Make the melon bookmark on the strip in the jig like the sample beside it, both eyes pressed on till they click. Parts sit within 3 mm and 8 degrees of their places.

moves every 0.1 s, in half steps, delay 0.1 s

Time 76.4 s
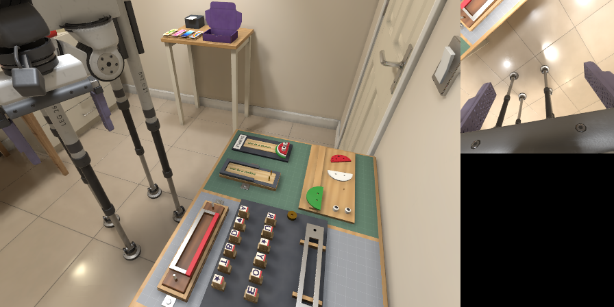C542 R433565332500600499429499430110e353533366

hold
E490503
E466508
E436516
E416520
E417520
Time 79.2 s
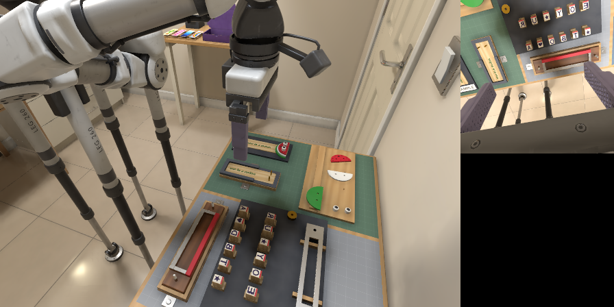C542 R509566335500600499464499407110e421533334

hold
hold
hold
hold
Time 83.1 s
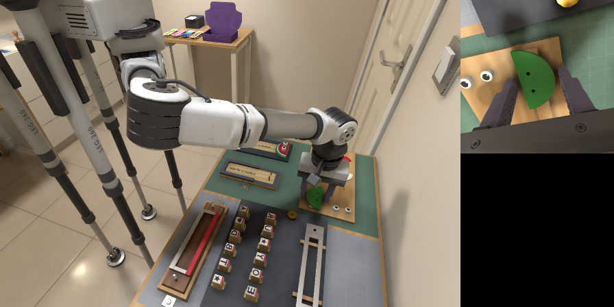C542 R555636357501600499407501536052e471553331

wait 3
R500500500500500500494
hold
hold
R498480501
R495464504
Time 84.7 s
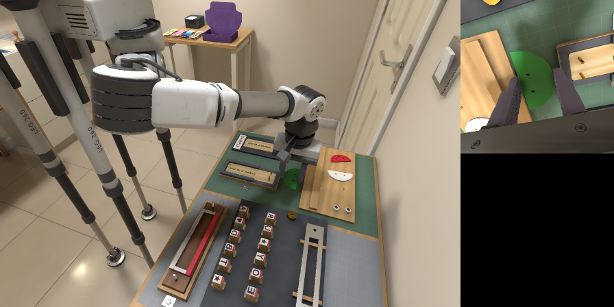C542 R539629369500600500408500538040e462545330

R500500500
hold
hold
R477500513
R454500526499498498500
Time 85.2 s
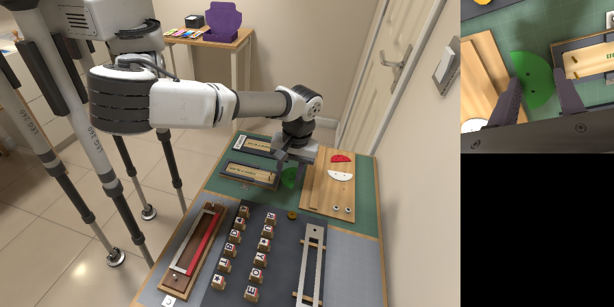C542 R538629370500600500408500538040e461545330

R438500534497496499500
R440502534500496500500
R457508523501496502500
R478510510
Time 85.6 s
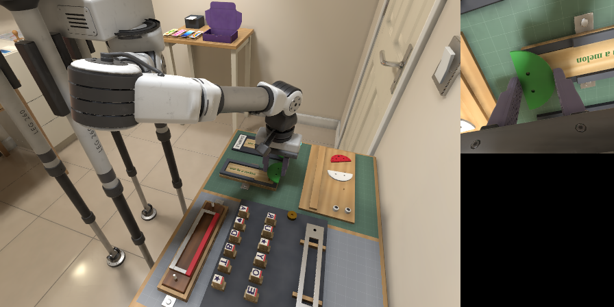C542 R528629375501600499407501537040e455542329

R493508503
hold
hold
hold
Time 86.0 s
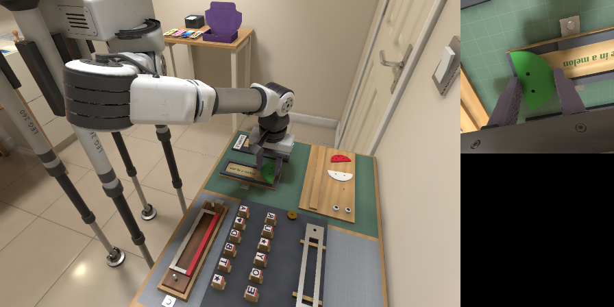C542 R525631377500600500407500536040e454543329

R502502499
R500504500
R500506500
R500508500
R500510500
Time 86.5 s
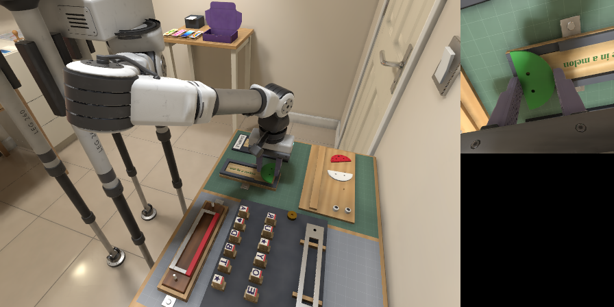C542 R525632377500600500407500536040e454543329

R500512500
R501510502
R501510502
R500510500
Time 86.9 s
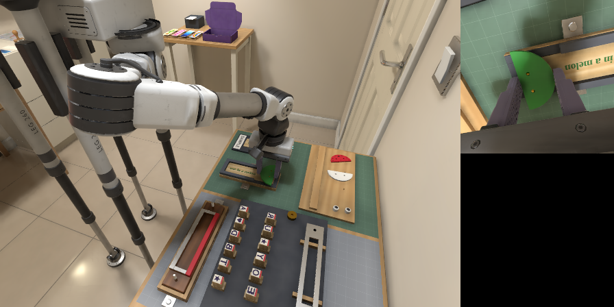C542 R525634377500600500407500536040e455544329

R500512500
R500512500
R500510500
R500508500500500500510
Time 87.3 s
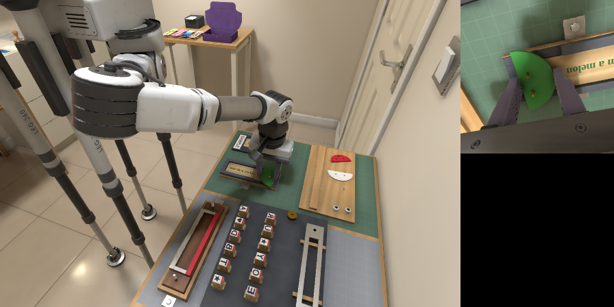C542 R525636377500600500407500536040e456545329

hold
hold
hold
hold
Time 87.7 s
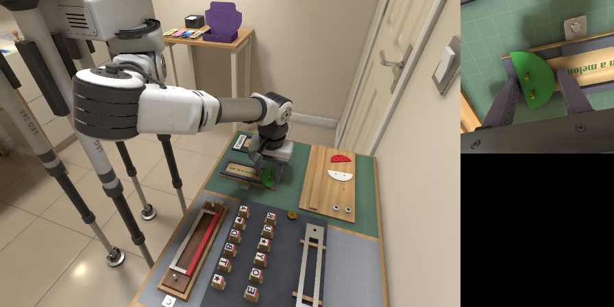C542 R525637377500600500407500536050e456546329

hold
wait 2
R502474499
R510450498499492498500
R544446498499460498500
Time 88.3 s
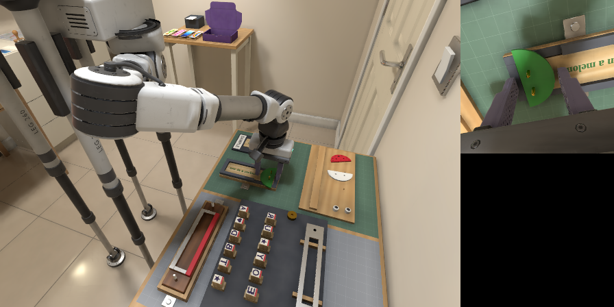C542 R526634377500600500406500535050e456545329

R584466500500426500500
R610488501500404500500
R618502502500396500500
R620508501499392498500
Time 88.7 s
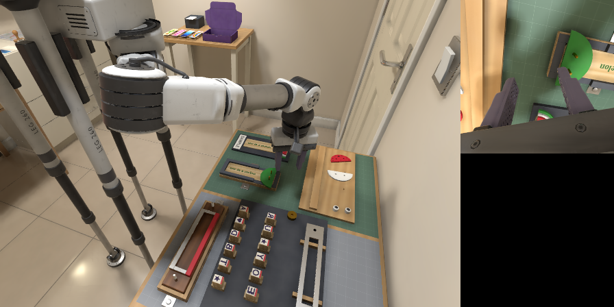C542 R542628377500600500401500485050e465545331

R620510501497392499500
R620510499497394499500
R616508501499396498500
R596508500499414498500
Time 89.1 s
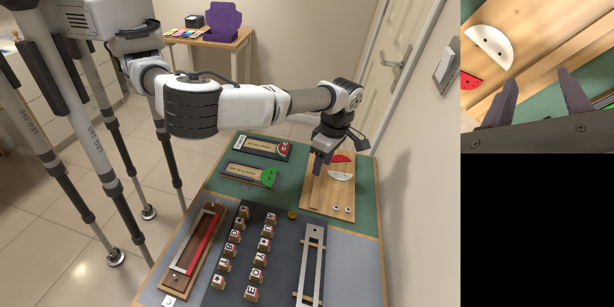C542 R566629377500600499437499422050e484553337

R570506499499436498500
R538502498497466499500
R515500499499486498500
hold
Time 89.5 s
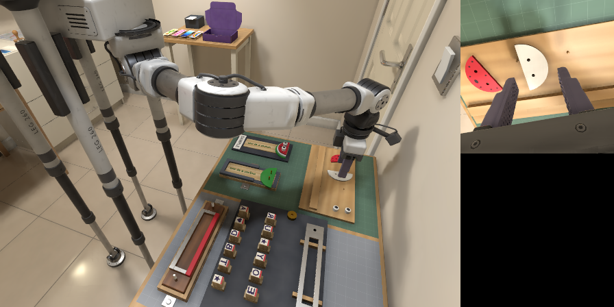C542 R578630377500600499471499404050e495558344

hold
hold
R501514502500500500497
R501528504500498500500
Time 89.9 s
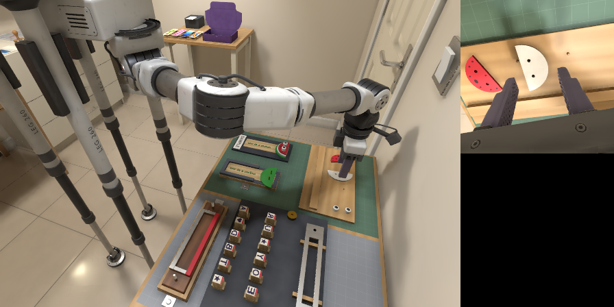C542 R578630377501600499471500404050e495558344

R501534504
R501530502
R500524500
R500520500
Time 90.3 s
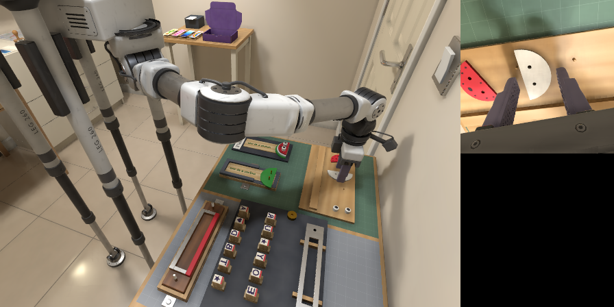C542 R579636378501600499472499404047e496561344

R500512500
hold
hold
R500500500500498500483
hold
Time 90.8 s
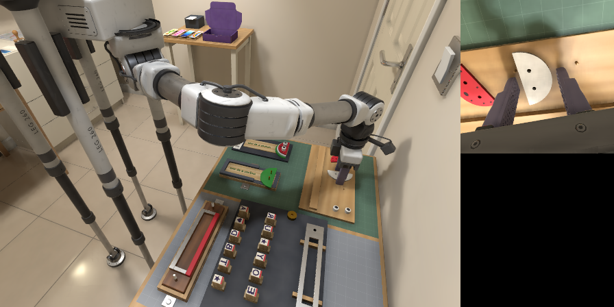C542 R579638378501600499472500404047e496562344

hold
hold
hold
hold
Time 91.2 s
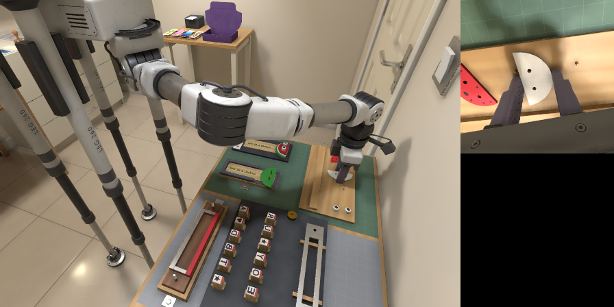C542 R579638378501600499473500404036e496562344

hold
R500500500500500500494
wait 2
R498474501498502501500
R491450499498508501500
R463442499500534500500
R429458499500564500500
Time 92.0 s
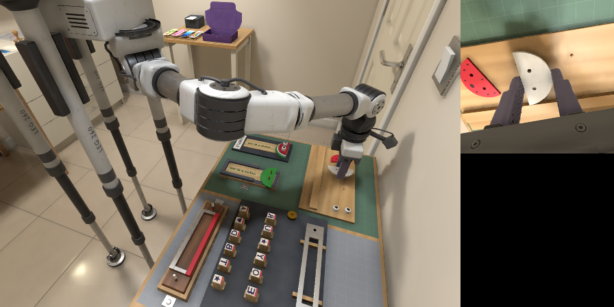C542 R578632378501600498469499405035e496559344

R401480499500590500500
R389494500500600500500
R384502499503606501500
R382504500503606501500
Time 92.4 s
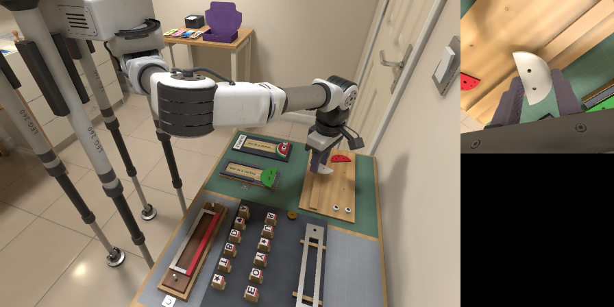C542 R558628377501600498420499440035e482552336

R382504500500606500500
R384504499500604500500
R399504500500592500500
R421504500501574502500
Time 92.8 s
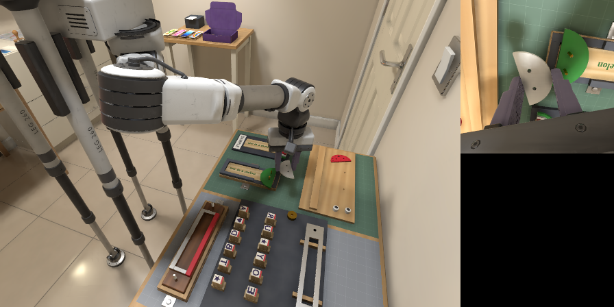C542 R535629377501600498400501508035e465545331

R451508502501546502500
R478512500500522500500
R494510500500508500500
hold
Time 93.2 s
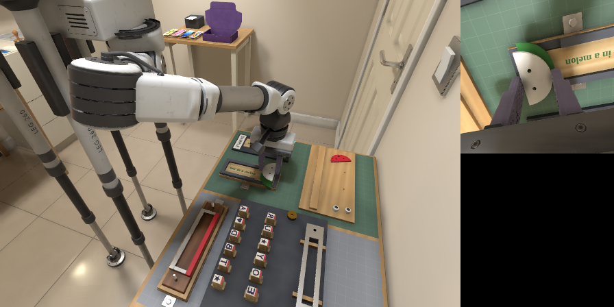C542 R526631377500600498407501536035e456542330

hold
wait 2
R500504500500498500500
R500506500
R500508500
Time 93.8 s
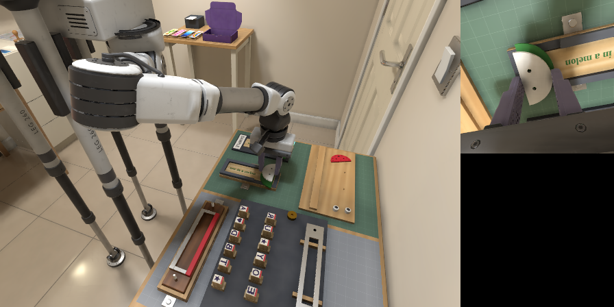C542 R526631377500600498407501536035e456543329

R500510500
R500512500
R500510500
R502510499
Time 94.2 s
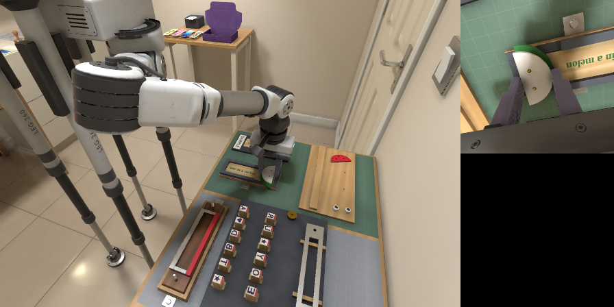C542 R526634377500600498407501536035e457544329

R500510500
R500512500
R500508500500500500510
hold
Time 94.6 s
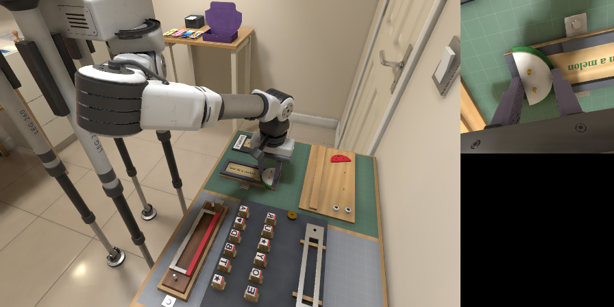C542 R526636377500600498407501536035e457545329

hold
hold
hold
hold
R503476501
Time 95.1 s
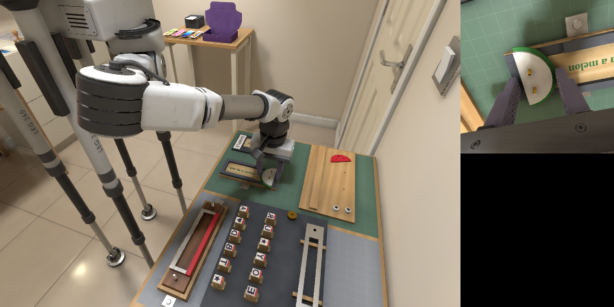C542 R526636377500600498407501536045e457545329

R510454503500506500500
R539452513500524500500
R574468525500542500500
R599488535500554500500
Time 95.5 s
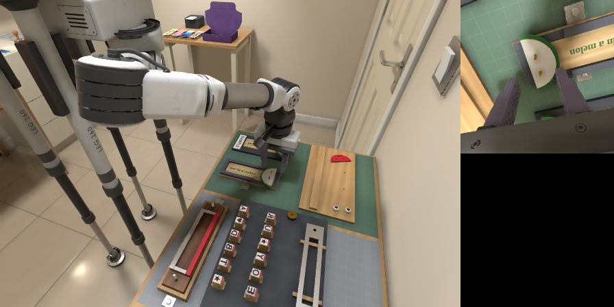C542 R531628379500600498411501545045e459542330

R606502536500560500500
R606508536500562500500
R608508536499562498500
R608506536499562498500
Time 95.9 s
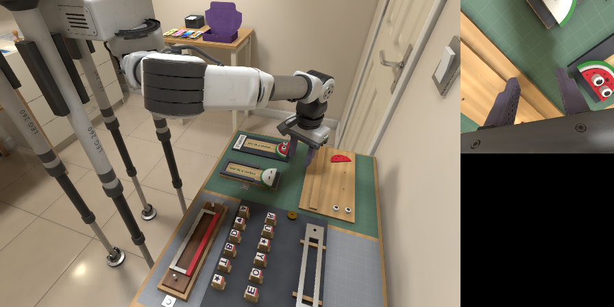C542 R552628386499600498437501577045e479543337

R609506538501562497500
R606508536501562497500
R603508533499558498500
R584506528499548498500
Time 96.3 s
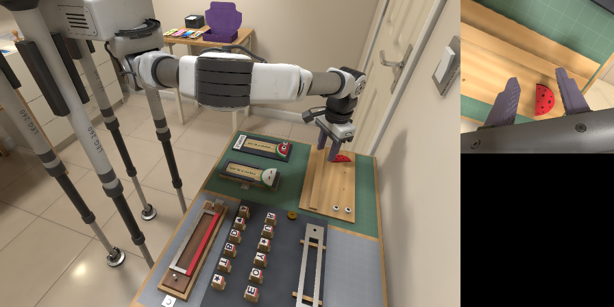C542 R574629394500600500475500597045e497547347

R561504519499536498500
R531502509
R512500504500506500500
hold
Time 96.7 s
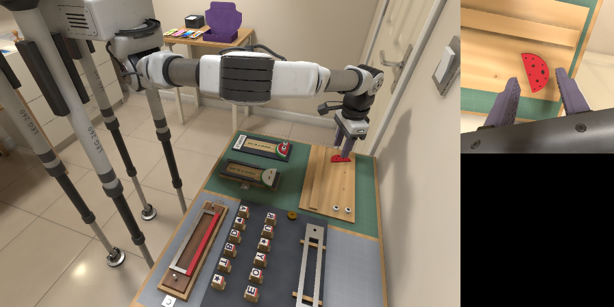C542 R584630398500600499496501600045e507550356

hold
R502514499499500498497
R504528499
R502534499
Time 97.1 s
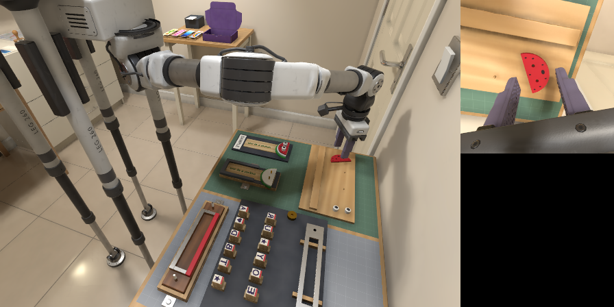C542 R585631398500600499496501600045e507551356

R500528500
R500522500
R500520500
R500514500
